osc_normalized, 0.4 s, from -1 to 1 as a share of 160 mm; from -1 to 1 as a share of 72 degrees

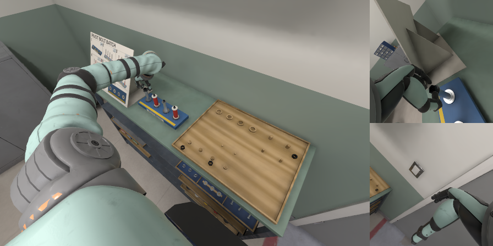R 407 -351 507, 0 0 -100, 100 0 0, 81, tips 13 -10 103, 18 89 104, 3 90 105. L 430 639 94, 1 0 -100, 28 -96 0, 12, tips 14 -22 91, 14 -57 91, 5 -36 62. Base. Head 40 47. Camera 99 52 581, 45 44 -78, 64 -76 -6

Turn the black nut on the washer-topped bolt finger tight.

[-0.004, 0.000, 0.001, 0.000, 0.000, 0.000, -1.00, 0.000, 0.000, 0.000, 0.000, 0.000, 0.000, 0.000, 0.000, 0.000, -0.005, -0.003, 0.001, 0.002, 0.001, 0.014, 0.69, 0.000, 0.000, 0.000, 0.000, 0.000, 0.000, 0.000, 0.000, 0.000, 0.000, 0.000, 0.000, 0.000, 0.000]
